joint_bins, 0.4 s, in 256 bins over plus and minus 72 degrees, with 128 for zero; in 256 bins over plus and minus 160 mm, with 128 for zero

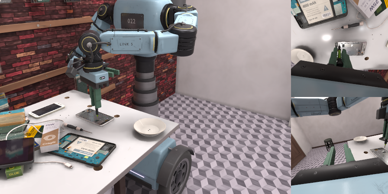R joints 27 30 -54 113 -67 36 -69, 325 69 119, -5 100 1, 100 5 -1, 28. L joints 81 30 -82 77 82 -92 -147, 536 178 85, 0 0 -100, -24 -97 0, 14. Torso joints 192. Camera 1041 752 427, -75 -54 -39, -58 81 0

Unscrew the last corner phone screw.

128 128 128 128 128 128 128 65 127 128 128 128 127 129 128 0 128
